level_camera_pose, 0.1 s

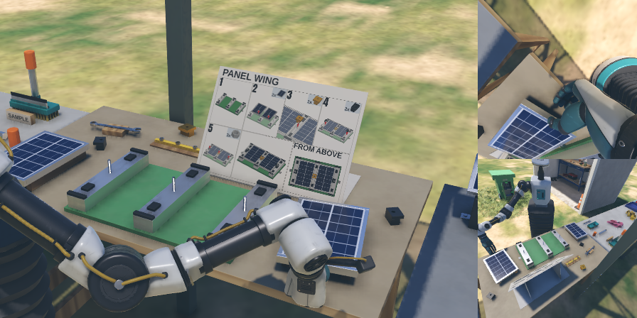R 179 769 953, 26 37 89, -10 93 -36, 31, tips 15 24 124, 21 70 125, 4 70 125, -12 70 122, -27 72 109. Base. Camera 811, 1 47 88, 100 -2 0
R545692488526537589490593464031t500500500i500500500m500500500r500500500l500500500 B500500500

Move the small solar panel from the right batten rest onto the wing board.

R547692494526537589490593464031t500499500
